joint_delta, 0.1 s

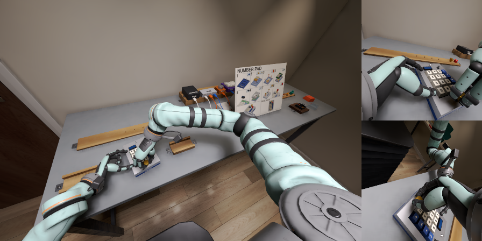R joints 70 47 -57 110 122 -82 -19, 402 -34 49, -1 -1 -100, -37 93 0, 10, tips 18 29 103, 20 50 104, 5 52 105. L joints 20 31 -31 128 31 -57 103, 451 32 35, 16 -85 -49, -98 -18 -1, 39, tips 16 -5 105, 15 -75 106, 6 -37 61. Torso joints 189. Base. Camera 172 -36 490, 63 -34 -70, -40 -91 8

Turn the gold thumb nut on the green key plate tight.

R501500501498500500501503t493498500i500501500m500501500 L502499497494503498500501t496500500i497501500m500500500 B500500500
